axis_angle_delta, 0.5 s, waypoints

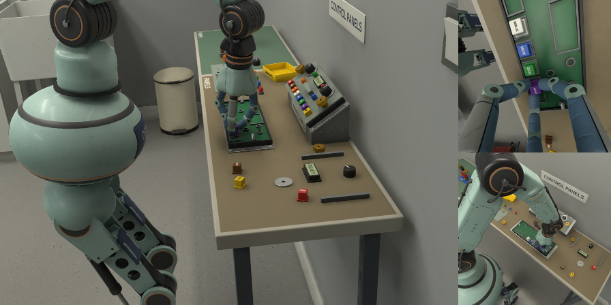R 305 -163 38, -12 12 -99, 70 -69 -17, 15, tips 0 -15 146, 14 7 146, -14 8 146. Base. Camera 231 -1361 542, 4 90 -43, 99 -8 -7

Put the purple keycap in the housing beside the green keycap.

position: -0.2 0.3 -0.3; rotation: -0.69 -0.72 0.00 9.9; gripper: 0.1; thumb: 0.0 0.9 -0.4; index: -0.7 -0.6 -0.3; middle: 0.9 -0.6 -0.5
